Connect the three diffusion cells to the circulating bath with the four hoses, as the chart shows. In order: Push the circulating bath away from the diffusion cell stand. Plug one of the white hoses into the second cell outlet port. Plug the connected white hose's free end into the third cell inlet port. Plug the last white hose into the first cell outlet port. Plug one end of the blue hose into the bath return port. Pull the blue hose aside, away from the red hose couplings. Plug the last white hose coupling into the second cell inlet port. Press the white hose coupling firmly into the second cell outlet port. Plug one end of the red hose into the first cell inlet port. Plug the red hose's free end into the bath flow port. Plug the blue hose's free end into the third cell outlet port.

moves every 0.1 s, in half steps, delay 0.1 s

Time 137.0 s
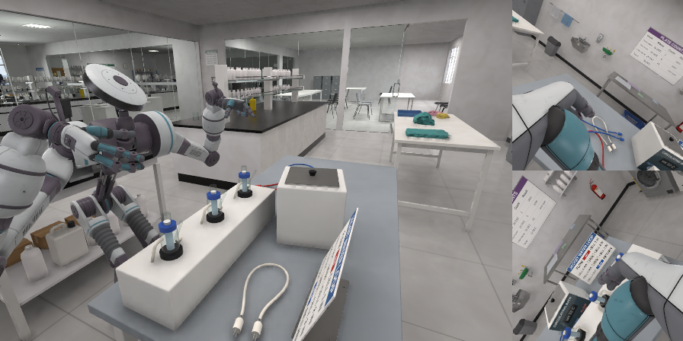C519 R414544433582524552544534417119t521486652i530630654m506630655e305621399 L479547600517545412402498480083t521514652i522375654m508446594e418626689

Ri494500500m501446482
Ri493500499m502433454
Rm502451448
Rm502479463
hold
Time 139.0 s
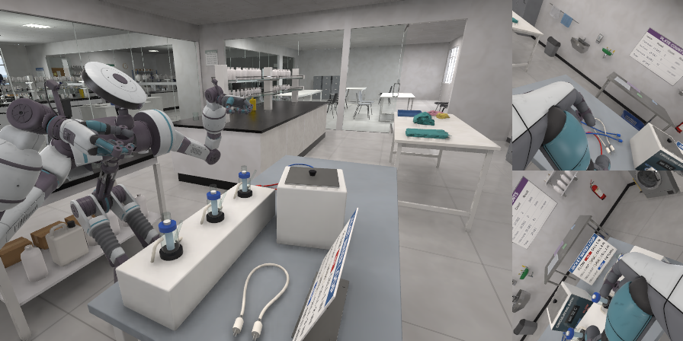C519 R414538433582524552544534417028t524522636i525588636m508554593e297609396 L478541600517545412402498480029t524478636i525412636m508446593e419620689

R497442501t500508497i501495500e445404493 L499442502t500492497i501505500e510446502
R502442501t500510499i500495500e455408495 L500442500500500500500t500490499i501505500e510446502
R500448500t500508500i500497500e464422499 L500450500t500492500i500503500e506452500
R500454500t500503500e470434501 L501456498t500497500i500503500e503458499
R501456498t500501500e471434502 L500456500t500499500e503458499
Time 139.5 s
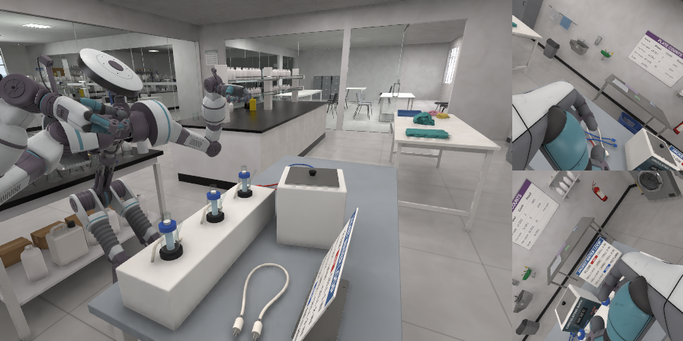C519 R413524433582524552544534417013t524534634i526581635m508554593e286587395 L478527601517545412402498480013t524466634i526420635m508446593e422607689

R501456498t500501500e470432501 L501454498t500499500e505458498
R501460498t500503500e468434505 L503458499t500497500e503460497
R503472499t501502499i501497499m500500499e465442506 L503470499t500499499i500503499m500500499e498470493
R503488499t500500499i500499500e470458505 Li500501500m500499500e498488493
Rt500500499i500499500e480478503 Lt500500499
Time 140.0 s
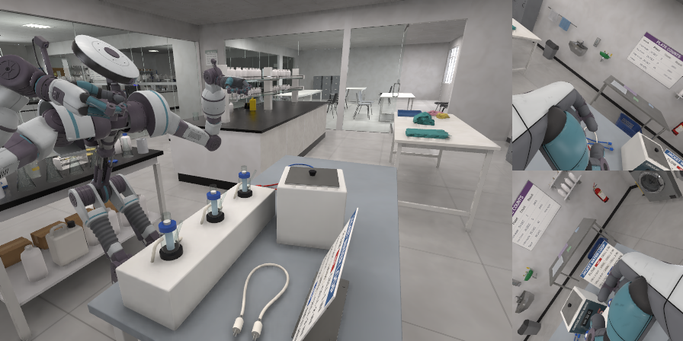C519 R414515433582524552544534417010t524536633i526579635m508554593e280573396 L479518600517545412402498480011t524465633i526421635m508446593e422599688

Rt500504499i500496499m500500498 Lt500498500i500499500
Rt500501500i500501500m500500501
Rt500501501
L500498500
hold
L503496497501500498500
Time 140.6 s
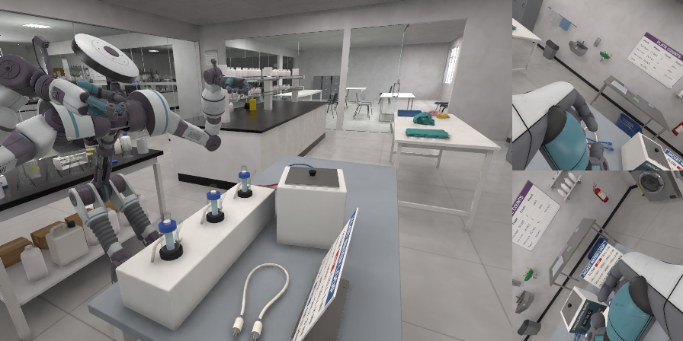C519 R414515432582524552544534417009t524537633i526580635m508554593e277570396 L479518600517545412402498480010t524463633i526420635m508445593e422599687

L509494495501502496500
L513492494503502493500
L516490491503502488500
L522486487504504484500
L527482485505504483500e516496493
